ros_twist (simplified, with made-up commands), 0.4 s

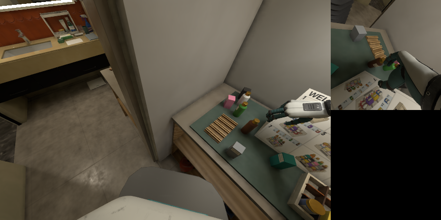R 459 -434 167, 22 -2 -98, 17 99 2, 56, tips 15 11 124, 24 82 126, 6 82 125, -10 40 66, -22 40 59. Base. Camera 93 11 594, 61 13 -78, 20 -98 -1

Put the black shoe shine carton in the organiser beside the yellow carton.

twist: {linear: {x: 0.005, y: -0.001, z: -0.003}, angular: {x: 0.00, y: 0.01, z: 0.00}}
gripper: {position: 0.056}
thumb: {thumb_x: 0.000, thumb_y: 0.000, thumb_z: 0.000}
index: {index_x: 0.000, index_y: 0.000, index_z: 0.000}
middle: {middle_x: 0.000, middle_y: 0.000, middle_z: 0.000}
ring: {ring_x: 0.000, ring_y: 0.000, ring_z: 0.000}
little: {little_x: 0.000, little_y: 0.000, little_z: 0.000}
cmd_vel: {linear: {x: 0.011, y: 0.000}, angular: {z: 0.046}}
